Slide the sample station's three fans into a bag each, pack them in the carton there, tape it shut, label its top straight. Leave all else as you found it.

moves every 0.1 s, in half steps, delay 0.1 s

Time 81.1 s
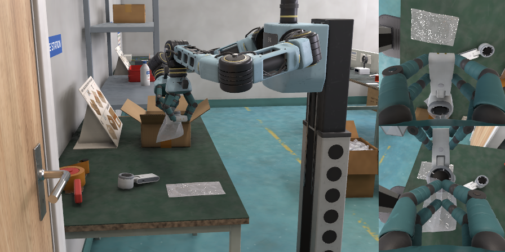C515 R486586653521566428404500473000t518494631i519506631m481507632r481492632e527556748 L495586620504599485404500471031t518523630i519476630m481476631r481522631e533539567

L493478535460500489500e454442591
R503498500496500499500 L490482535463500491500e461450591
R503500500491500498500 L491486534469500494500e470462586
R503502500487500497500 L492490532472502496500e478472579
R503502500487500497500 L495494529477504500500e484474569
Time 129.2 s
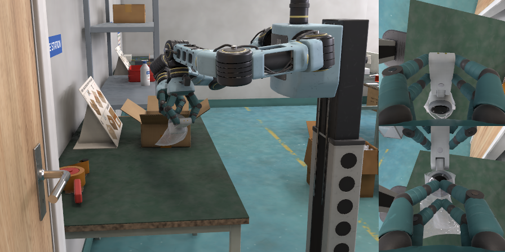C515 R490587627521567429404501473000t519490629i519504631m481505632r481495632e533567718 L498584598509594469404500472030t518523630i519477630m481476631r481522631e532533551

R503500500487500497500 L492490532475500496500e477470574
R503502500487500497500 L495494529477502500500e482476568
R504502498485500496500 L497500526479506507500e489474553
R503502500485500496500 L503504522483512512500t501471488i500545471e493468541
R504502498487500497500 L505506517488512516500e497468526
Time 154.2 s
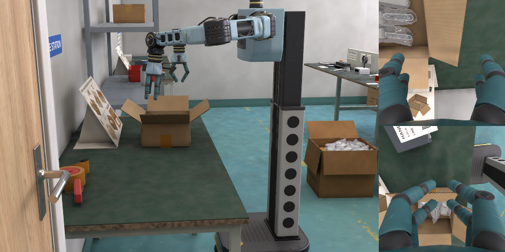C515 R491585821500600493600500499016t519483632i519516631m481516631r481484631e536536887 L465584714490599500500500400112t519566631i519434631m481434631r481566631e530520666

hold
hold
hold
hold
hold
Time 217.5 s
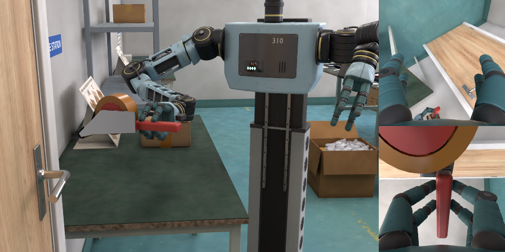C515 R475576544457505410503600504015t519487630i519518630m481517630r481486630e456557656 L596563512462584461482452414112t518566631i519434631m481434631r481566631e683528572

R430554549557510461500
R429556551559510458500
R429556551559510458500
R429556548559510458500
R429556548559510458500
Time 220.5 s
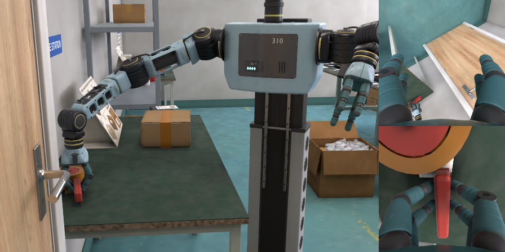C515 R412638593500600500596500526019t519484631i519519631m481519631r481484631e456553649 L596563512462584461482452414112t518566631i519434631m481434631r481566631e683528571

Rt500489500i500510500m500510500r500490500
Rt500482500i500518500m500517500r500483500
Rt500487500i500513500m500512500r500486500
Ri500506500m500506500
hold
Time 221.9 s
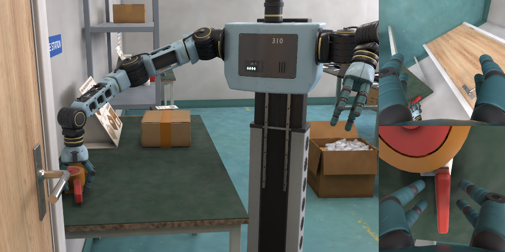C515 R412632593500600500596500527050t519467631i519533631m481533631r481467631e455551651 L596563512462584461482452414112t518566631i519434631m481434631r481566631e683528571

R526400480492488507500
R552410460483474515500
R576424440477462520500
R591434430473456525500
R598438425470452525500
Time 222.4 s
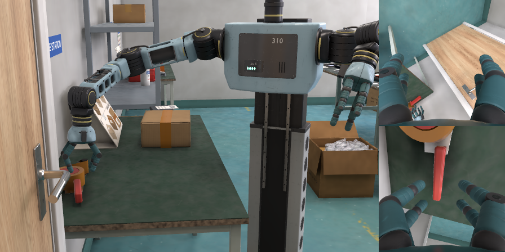C515 R421617584491599489590513542050t519467631i519533631m481533631r481467631e452544661 L596563513462584461482452414112t518566631i519434631m481434631r481566631e683528571

R598440422470452525500
R599442423470452525500e497482513
R602446425469450526500e498488506
R608452435468452528500
R616458444465454528500
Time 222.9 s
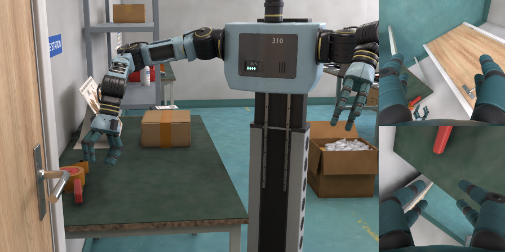C515 R440606569480591465567539563050t519467631i519533631m481533631r481467631e452542663 L596563512462584461482452414112t518566631i519434631m481434631r481566631e683528571

R623464454465456528500
R630470465462458529500
R634476473462460529500
R634482479461462530500
R636484480461464530500
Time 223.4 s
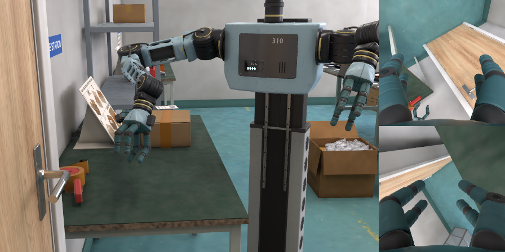C515 R465600560476575438538566565050t519467631i519533631m481533631r481467631e452544665 L596563512462584461482452414112t518566631i519434631m481434631r481566631e683528571

R636484483461464530500
R614486485467470525500
R576490491478480515500
hold
hold
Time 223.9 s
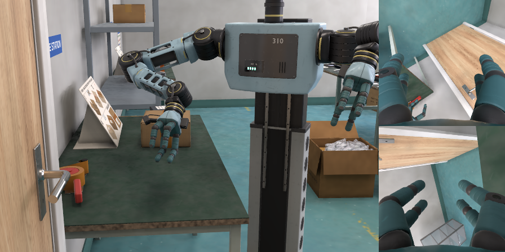C515 R485597557478558421515582556050t519467631i519533631m481533631r481467631e454550662 L597563512462584461482452414112t518566631i519434631m481434631r481566631e683528571

R503498502
hold
hold
B499499499
B496496495
B491491489
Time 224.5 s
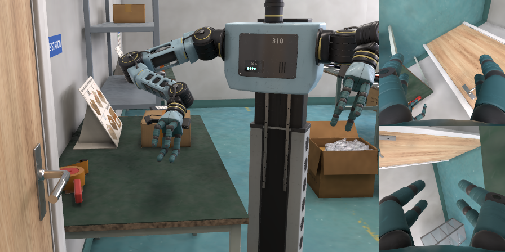C515 R484597559478557421515582555050t519467631i519533631m481533631r481467631e453550663 L595563513461584462482452414112t518566631i519434631m481434631r481566631e683528572

B486487483
B481482478
B477478473
R499500504 B472474467
B468470462
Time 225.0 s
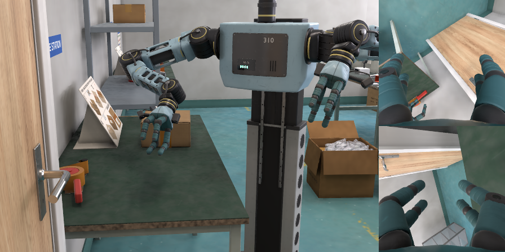C515 R472597581471557423520582554050t519467631i519533631m481533631r481467631e451550689 L579563526458584465475452416112t518566631i519434631m481434631r481566631e671528577

B464466458
B460463454
B456461449
B453459446
B451456443
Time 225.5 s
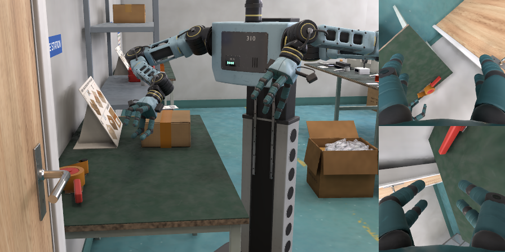C515 R454597630458557429529582549050t519467631i519533631m481533631r481467631e452550739 L550563557453584473460452422112t518566631i519434631m481434631r481566631e650528591

B449454441
B447453439
B445452437
B444451436
B444450435
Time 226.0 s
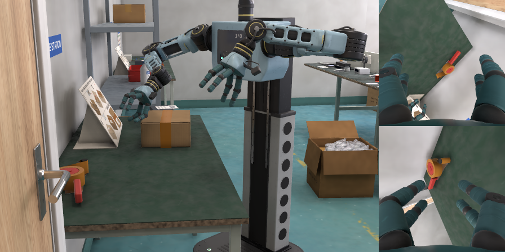C515 R444597696443557441540582541050t519467631i519533631m481533631r481467631e467550803 L521563603448584484443452433112t518566631i519434631m481434631r481566631e626528614

B444451436
B445451437
B446452438
B447453439
B449455441
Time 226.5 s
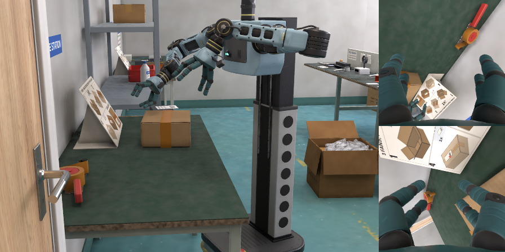C515 R451597771430557457549582530050t519467631i519533631m481533631r481467631e497550863 L502563662445584498428452450112t518566631i519434631m481434631r481566631e607528642

B452457444
B455459447
B458462451
B461465455
B465468459
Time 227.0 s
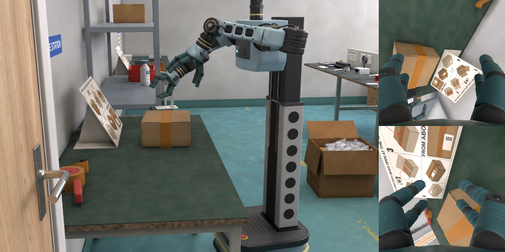C515 R468597822423557470553582520050t519467631i519533631m481533631r481467631e531550906 L498563706446584508420452464112t518566631i519434631m481434631r481566631e597528668

B469471464
B474475469
B478479474
B483484479
B488488485
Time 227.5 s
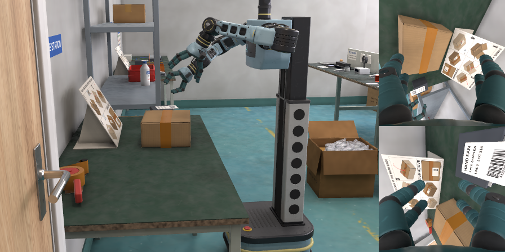C515 R480597847421557478555582515050t519467631i519533631m481533631r481467631e554550927 L499562729447584513417452471112t518566631i519434631m481434631r481566631e593528683

B493493491
hold
hold
R503504500500500503500t500501500i500499500m500499500r500501500
R518532512496500515500t500512500i500488500m500488500r500512500
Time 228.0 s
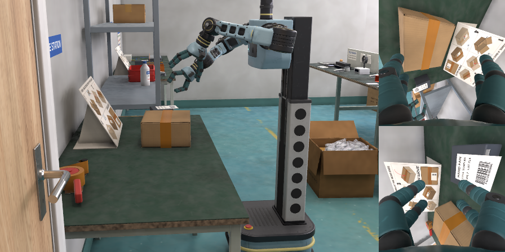C515 R482598850420557479555583514049t519467631i519533631m481533631r481467631e558550930 L499563732447584514417452473112t518566631i519434631m481434631r481566631e593528686

R536564526492500529500
R550592534491498541500t500510500i500489500m500489500r500511500
R552602534488498547500t500508498i500487497m500487497r500513497
R547600524487496548500t500502500i500497500m500497500r500503500
R537588514486496550500t500510497i500487496m500487496r500513496
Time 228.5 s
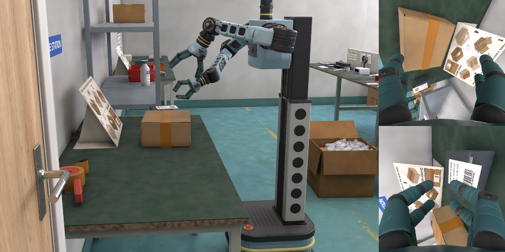C515 R489613856409534477533594509019t519481630i519517630m481517630r481483630e566558930 L499563732447584514417452473112t518566631i519434631m481434631r481566631e593528686

R528580507486498550500t500499500i500503501m500503501r500497501
R520570501487498548500t500497500
R507558495489498540500t500495502i500507502
R493544492492498529500
R479528491495498519500
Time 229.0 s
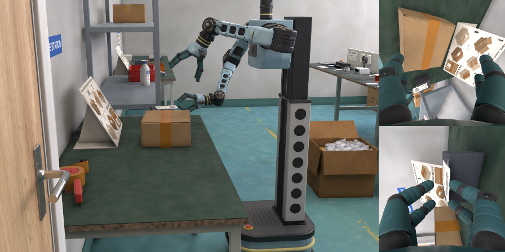C515 R491626857403504474504600501023t519480631i519519631m481519631r481480631e568572922 L499563732447584514417452473112t518566631i519434631m481434631r481566631e593528686

R471514492
R466506491
R468500492
R477498494
hold
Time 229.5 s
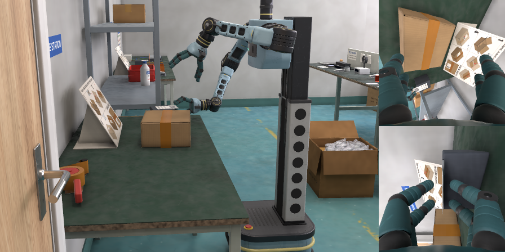C515 R485628855404499474499600500023t519480631i519520631m481520631r481480631e565575918 L499563732447584514417452473112t518566631i519434631m481434631r481566631e593528686

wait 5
R503500502
hold
hold
Rt500506500i500496501m500496501r500504501
hold
Rt500506500i500495500m500496500r500504500
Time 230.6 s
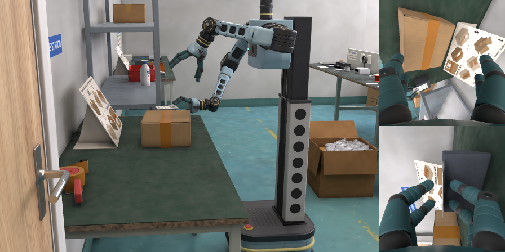C515 R484628855404500474500600500017t519484631i519518631m481518631r481482631e565575918 L499563732447584514417452473112t518566631i519434631m481434631r481566631e593528686

Rt500506500i500494500m500494500r500506500
Rt500506500i500494500m500494500r500506500
Rt500506500i500494500
Rt500506500i500494500m500494500r500505500
Ri500494500m500494500r500506500
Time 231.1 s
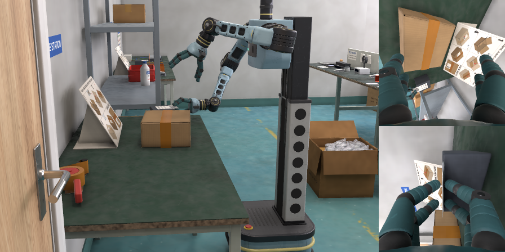C515 R484628855404500474500600500002t519492631i519511631m481511631r481488631e565575918 L499563732447584514417452473112t518566631i519434631m481434631r481566631e593528686

Ri500494500m500494500r500506500
Rt500502499i500498499m500498499r500502499
Rt500514492i500481489m500482490r500517490
Rt500525484i500466475m500467476r500532476
Rt500531477i500458462m500460463r500540464
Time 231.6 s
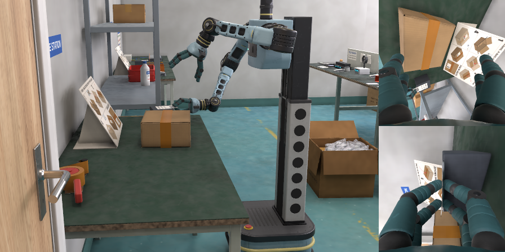C515 R484628855404500474500600500000t519495631i519506631m481506631r481494630e565575918 L499563732447584514417452473112t518566631i519434631m481434631r481566631e593528686

Ri500459464m500461465r500538466
Ri500460464r500538467
Rt500529479
hold
hold
R512484504 L499508502497502495500t501488500i500512500m500512500r500488500
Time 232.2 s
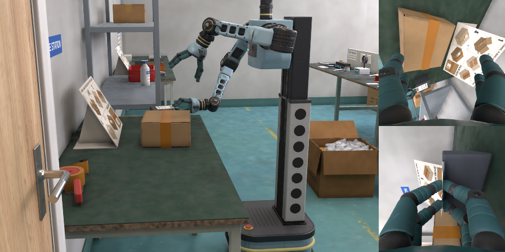C515 R484628855404500474500600501000t519496630i519506630m481505630r481495630e565575918 L499563732447584514417452473112t518566631i519434631m481434631r481566631e593528686

R518466506500500497500 L496520502496504489500
R513430506502500491500e505454542 L493528502494506485500t500490500i500511500m500512500r500489500
R500398500504500485500e502436552 L493530502494508482500t500490499i500510499m500511499r500490499
R487372490506500479500e496424553 L493532502494508482500t500490500i500511500m500511500r500489500
R484364475506498477500e492426545 L492534501494508482500t500490500i500511500m500512500r500489500
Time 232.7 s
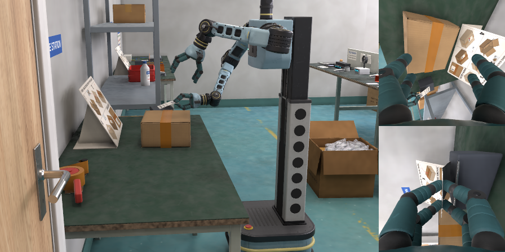C515 R485614855404507475507600502000t519496630i519506630m481505630r481495630e566566925 L498568732456589513411459478082t519548631i519450631m481452631r481549631e587529686

R490380449509482479500 L492534501492508484500t500489500i500511500m500512500r500489500
R496404421508466483500 L492532501492508484500t500489500i500511500m500512500r500489500
R505440394509452489500 L493532502492506484500t500489500i500511500m500512500r500489500
R510466375507444491500 L493532502492506481500t500488500i500511500m500512500r500489500
R513484365508440493500 L492532501492506481500t500489500i500512500m500511500r500488500
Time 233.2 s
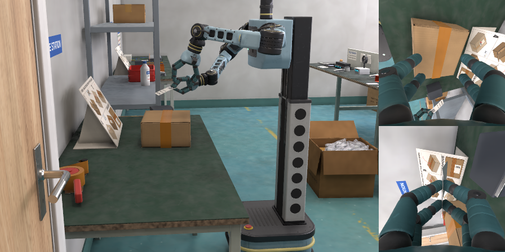C515 R484598842411520460517598510000t519496630i519506630m481505630r481495630e562558928 L496574732466593511407468483053t519534632i519465631m481467631r481535631e580531688

R514494360508438493500 L492532501492508481500t500494500i500505500m500505500r500495500
R513498357508436493500 L492532501492508484500t500496500i500506500m500504500r500494500
R515500356508436493500 L493534502492508484500t500496499i500505499m500505499r500495499
R515500356508436493500 L493534502492508484500t500491497i500513496m500513496r500487496
R515500356508438493500 L492532501494506482500t500500499i500502500m500501500r500498500
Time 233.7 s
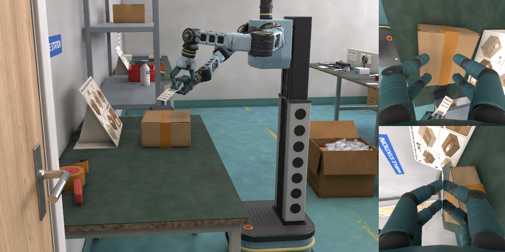C515 R486597814435527429515596522000t519496630i519506630m481505630r481495629e549560919 L494581732479597507403479490032t519523631i519475631m481476631r481525631e572533691

R513500357509438495500 L492532501494506482500t500503501
R512502356509438495500 L490532503494506482500
R512502356511438493500 L493532502492508484500
R512502356511438493500 L493532502492508484500i500499500
R510500358511438493500i500459463r500537468 L493532502492508484500r500501500
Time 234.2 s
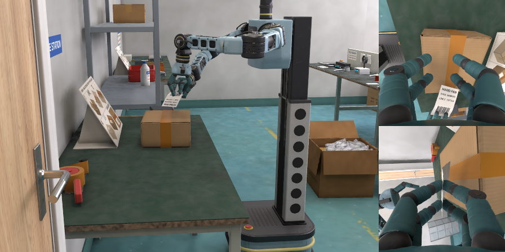C515 R489597784471532410508595531000t519496630i519506630m481505630r481495629e529552898 L492588732491600504401491495032t519524631i519476631m481477631r481523631e564535694

R510500365511442496500 L493530502492508484500
R507500401508458496500 L495522503494506488500
R506500444 L498512503
hold
hold
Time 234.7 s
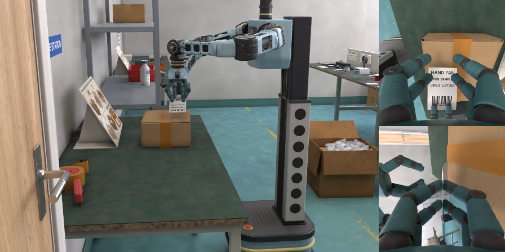C515 R491598763500537407500593537000t519496630i519506630m481505630r481495629e522547878 L491593732500600501400500499032t519525631i519476631m481477631r481524631e560536697

hold
hold
R500500500
hold
hold
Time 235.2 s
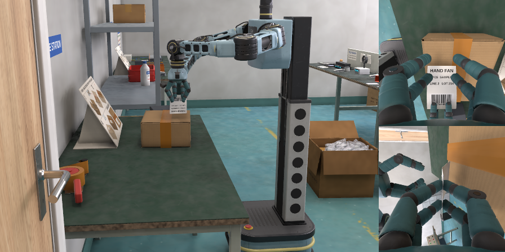C515 R491598763501537407500593537000t519496630i519506630m481505630r481495629e522547877 L491593732500600500400500500032t519525631i519476631m481477631r481524631e560536697

L500498503
hold
hold
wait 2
R502510507503500500500 L503500515
R503522512504500501500 L503504528
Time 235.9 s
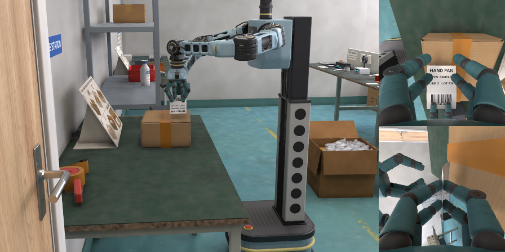C515 R491598763501538407500593538000t519496630i519506630m481505630r481495629e522547877 L491593732500600500400500499032t519525631i519476631m481477631r481524631e559536698

R503532515506500499500 L502508540
R502534517507500501500 L501512544
R502532514510500500500 L501516544
R503530512512500501500 L502520542
R501526511514500501500 L503524541
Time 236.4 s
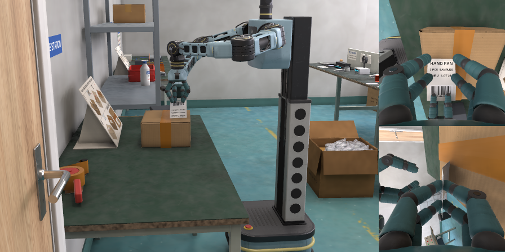C515 R491604765501542409500591542000t519496630i519506630m481505630r481495629e522548877 L491595739500600500400500499032t519525631i519476631m481477631r481524631e556538700

R503526510516500500500 L502526540
R501522508517500501500 L502532540
R501522508518500499500 L502536540e481512518
R502520507520500501500 L503542535e481510518
R502518507518500499500 L502544532
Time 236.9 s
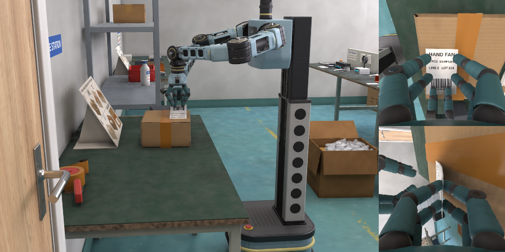C515 R491609767501551414500586551000t519496630i519506630m481505630r481495629e521543874 L491601747500600500400500500032t519525631i519476631m481477631r481524631e553540703

R501512506514500501500 L503548522
Rt500528480i500459462m500461465r500537469 L502548517
L503548510
L502542507
L502534504
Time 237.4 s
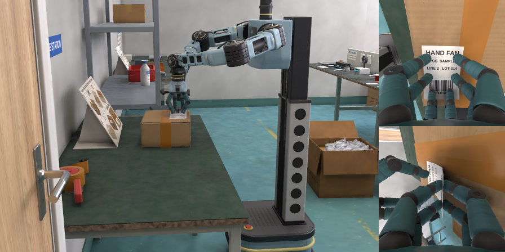C515 R491612767501558418500582558000t519496630i519506630m481505630r481495630e520540871 L491611750500600500400500499032t519525631i519476631m481477631r481524631e551543705

L502526504
L502516501
L503516502
hold
Lm500500501
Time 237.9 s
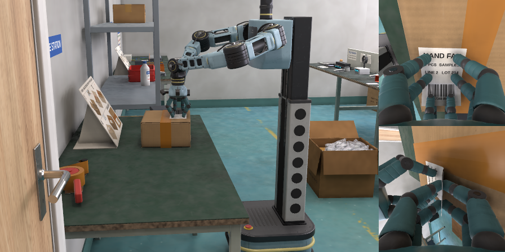C515 R491612767501558419499581558000t519496630i519506630m481505630r481495630e520540870 L491614751500600501400500500032t519524631i519476631m481476630r481523631e551544706

hold
hold
R500498503500500500500 Lt500499499
Lr500501501
R500498503
Lm500500502r500502501
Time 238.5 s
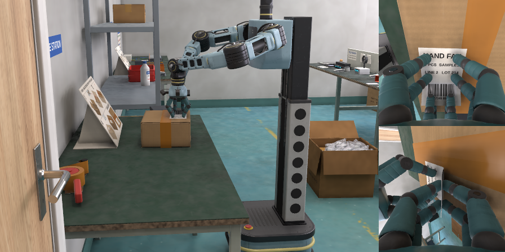C515 R491613767500559419499581559000t519496630i519506630m481505630r481495630e520540870 L491614751500600501400500500031t519523631i519476631m481476631r481524631e551545706

Rt500526482i500461466m500464469r500534473
Rt500513493i500480488m500481489r500517490 Lt500501501
Rt500499500i500501500m500501500r500499500 L502512501
Rt500496500i500504500m500504500r500496500
Rt500494500i500506500m500505500r500494500
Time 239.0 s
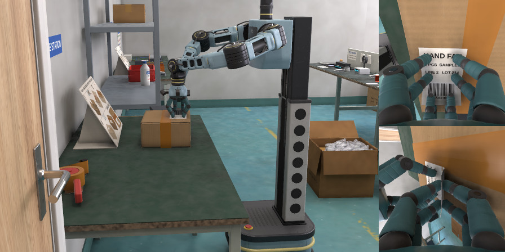C515 R491612767500559419499581559000t519494630i519508631m481508631r481493630e520540870 L491614751500600501400500500031t519524631i519476631m481476631r481524631e551545706

Rt500488500i500511500m500510500r500489500 Lm500499501
Ri500510499m500510500 Li500499501
Ri500508499m500507500r500494500
Ri500507500r500498501
Rt500499501m500502501
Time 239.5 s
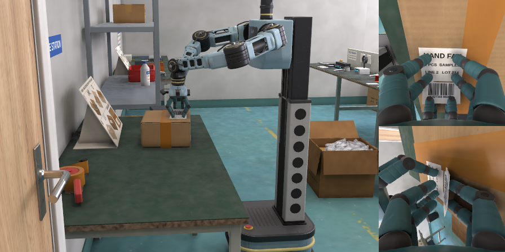C515 R491612767501558419499581558017t519483630i519516630m481516630r481483630e520540870 L491614751500600501400500500031t519524631i519477631m481477631r481524631e551545706

Ri500506501m500502501 Lm500498501r500501500
R501500506t500501500 L502512501i500498500
R501496508498500499500t500501500m500502501
R501492508 L502512504
R501490508i500505501 Lt500502500
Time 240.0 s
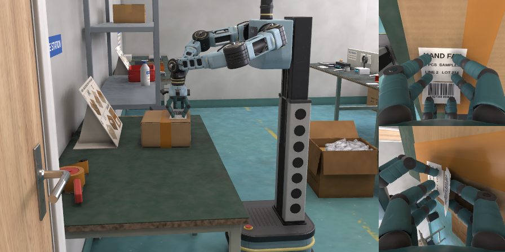C515 R491612767501558418499582558019t519483631i519519631m481517631r481483631e520540871 L491614751500600501400500500031t519523631i519476631m481476631r481524631e551545706

R501488508i500504501m500499500
R501488511m500499500 Lm500498500
R501486521i500501500 Li500498501
R501482534i500498500
R500476548i500496499 L503510502
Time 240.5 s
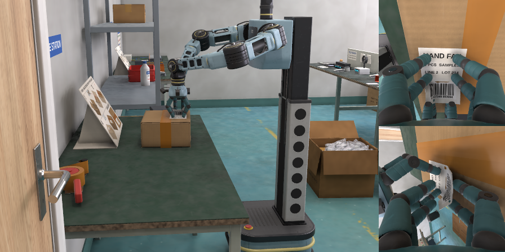C515 R491610768501558418500582558024t519483631i519523632m481520633r481483631e520539873 L491614751500600501400500500032t519524631i519476631m481476631r481524631e551545706

R499470563502502501500i500494498m500497498
R499462576504502501500i500492497m500499499 L504502501m500499501
R499458586i500491496 L504490501
R499450598507500501500i500489496 L503482505t500496499i500506499m500505499r500494499
R500450607 L503478512t500499500i500501500m500501500r500499500
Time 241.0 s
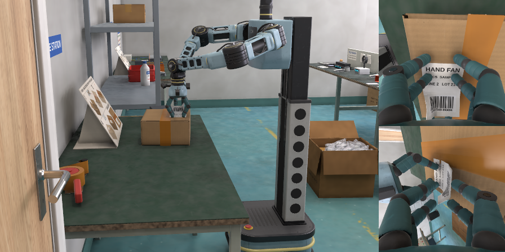C515 R491604780500558419500581558019t519483631i519518631m481517631r481483631e521531885 L491614751500600500400500500034t519525631i519475632m481475631r481524631e551544706

R502444616507500501500 L502480530
R503440625 L502488550r500502500
R502450604i500499500e534452576 L502494562m500499500
R503470567503498500500i500500501e522470543 L500498564r500501500
Ri500501501 L502504550
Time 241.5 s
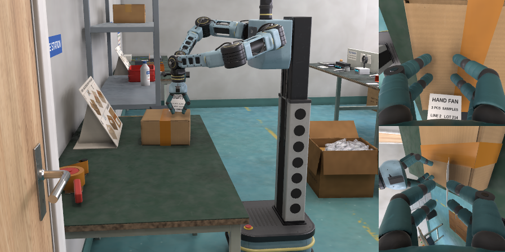C515 R491593803499561421500579561015t519483631i519514630m481517631r481483631e527520902 L491611760500600500400500500031t519524631i519476631m481476631r481523631e548544710

L500514528
Ri500501501 L503520512
Ri500502501 L503524505
L503518502
hold
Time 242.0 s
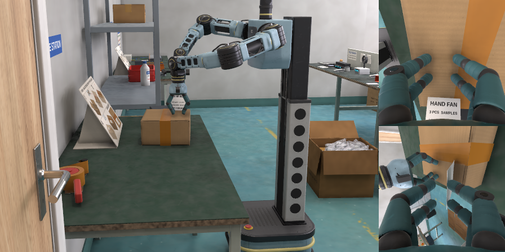C515 R491593804500562421499579562017t519483631i519516631m481517631r481483631e527519902 L491614764500600500400500499031t519524631i519476631m481476631r481523631e546546712

Ri500501500
hold
hold
Li500499500
hold
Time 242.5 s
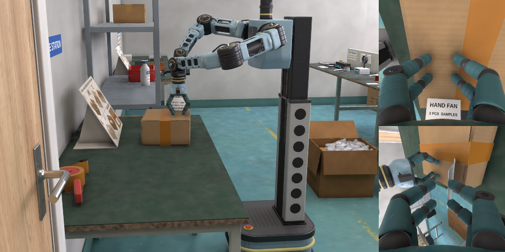C515 R491593804500562421499579562018t519483631i519517631m481517631r481483631e527519902 L491614764500600500400500500031t519524631i519476631m481476631r481523631e546546712

R500498500
R498498499 Lm500499501
Lr500501501
Li500499501
hold
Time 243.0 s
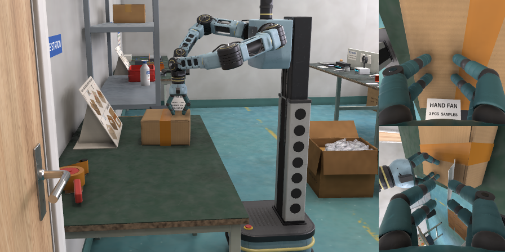C515 R491593804500562421499579562018t519483631i519517631m481517631r481483631e527519902 L491614764500600500400500500032t519524631i519476631m481476631r481523631e546546712

hold
R502502501500502500500t500505500m500496500r500505500
R502504501500504503500i500499500
R502506501t500505500m500496500r500505500 Lr500502500
R502508501499506504500t500505500m500496500r500505500
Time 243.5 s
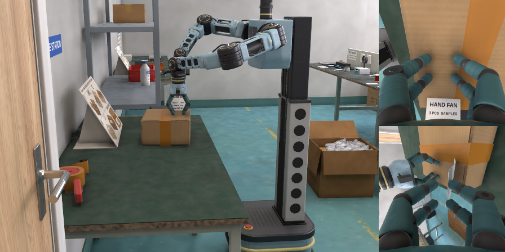C515 R491593804499562421500579562013t519488631i519517631m481513631r481487631e527519902 L491614764500600500400500500032t519524631i519476631m481476631r481523631e546546712

Rt500505500m500496500r500505500
R502506501499504504500t500505500m500496500r500505500
Rt500505500m500496500r500505500
Rm500496500r500505500
Rm500496500
